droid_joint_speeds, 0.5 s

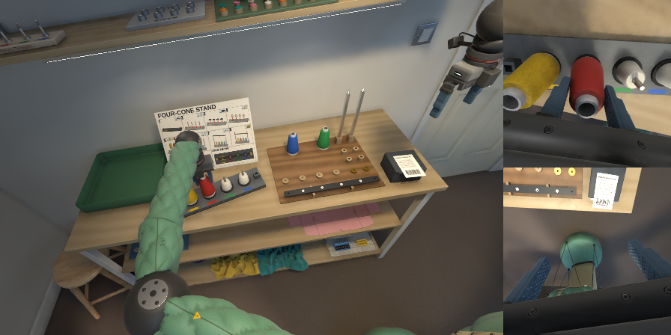R joints 148 49 -119 118 -51 90 -120, 580 -210 424, 0 0 -100, 0 -100 0, 110. L joints 103 49 -109 73 100 -83 10, 929 474 113, 0 0 -100, -21 -98 0, 46. Torso joints 573. Base. Camera 271 464 855, 64 -19 -75, -39 -91 -11

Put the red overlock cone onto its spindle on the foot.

[0.00, 0.00, 0.00, 0.00, 0.00, 0.00, 0.00, 0.00, -0.01, 0.00, 0.00, -0.01, 0.00, 0.01, 0.00, 0.48, 0.000, 0.000, 0.000, 0.000]
